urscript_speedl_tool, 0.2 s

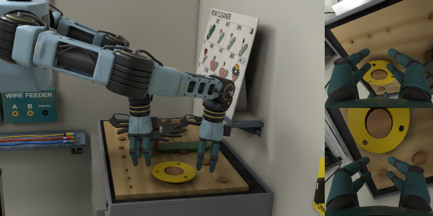R 142 487 1049, -9 100 1, 13 0 99, 36, tips 18 -26 131, 19 26 131, -19 26 131, -19 -26 131. L -38 488 1071, 9 100 -1, 12 0 99, 36, tips 19 26 131, 19 -26 131, -19 -26 131, -19 26 131. Base. Camera 563, 1 30 95, 100 -4 0

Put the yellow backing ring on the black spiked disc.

speedl(in_tool([-0.006, 0.001, 0.061, 0.00, 0.00, 0.00]), a=5) # right
rq_move(172) # right
set_thumb([0.000, 0.000, 0.000]) # right
set_index([0.000, 0.000, 0.000]) # right
set_middle([0.000, 0.000, 0.000]) # right
set_ring([0.000, 0.000, 0.000]) # right
speedl(in_tool([0.000, 0.003, 0.057, 0.00, 0.00, 0.00]), a=5) # left
rq_move(172) # left
set_thumb([0.000, 0.000, 0.000]) # left
set_index([0.000, 0.000, 0.000]) # left
set_middle([0.000, 0.000, 0.000]) # left
set_ring([0.000, 0.000, 0.000]) # left
set_base([0.000, 0.000, 0.00])
